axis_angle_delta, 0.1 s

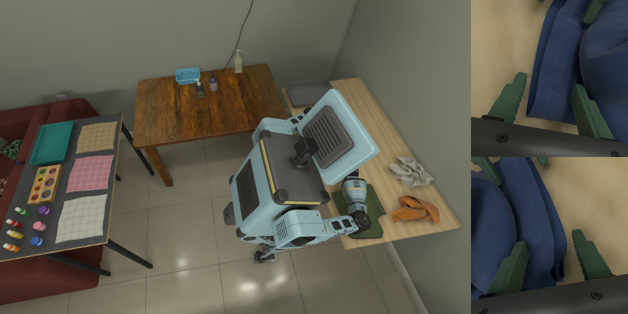R 509 182 824, 23 53 -82, 83 -54 -11, 52. L 550 285 825, -30 -50 -81, -93 35 13, 53. Base. Camera -221 -523 2207, 5 55 -83, 99 -14 -4

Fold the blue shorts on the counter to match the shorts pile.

right position: 0.0 0.0 -0.2
left position: 0.0 0.0 -0.2
base: 0.0 0.0 0.0
